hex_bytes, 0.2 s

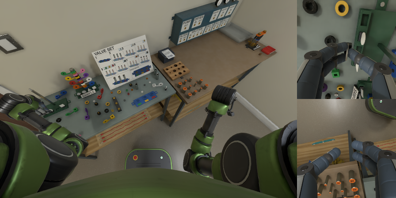R 390 637 283, 0 100 0, -93 0 -37, 20, tips 0 -19 145, 12 18 147, -12 18 147. L -674 679 299, -1 100 0, -50 -1 87, 0, tips 0 9 144, 12 -6 146, -12 -5 146. Base. Head 0 60. Camera 1550, 0 87 50, 100 0 0

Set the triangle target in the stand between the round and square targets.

8038007FF800800800D698008008008008008008008008008007FE7FE7FC807800FFF80080080080080080080080080081B7BA7F2800800
